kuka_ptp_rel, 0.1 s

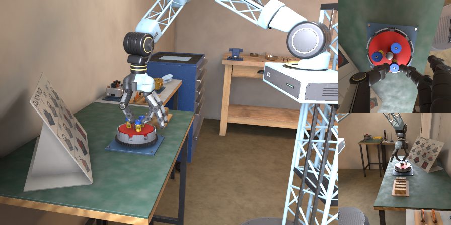R joints 38 60 59 108 114 -55 68, 693 41 965, 0 -1 -100, -97 24 0, 20, tips 0 -24 176, 30 95 177, 0 20 177, -30 95 176. Torso joints 630. Base. Camera 664 1191 1353, -7 -95 -30, -100 6 3

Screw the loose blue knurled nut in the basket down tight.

PTP_REL {A1 -1.06, A2 -0.88, A3 -1.50, A4 -0.37, A5 1.65, A6 0.70, A7 8.57}
GRIP(5.6)
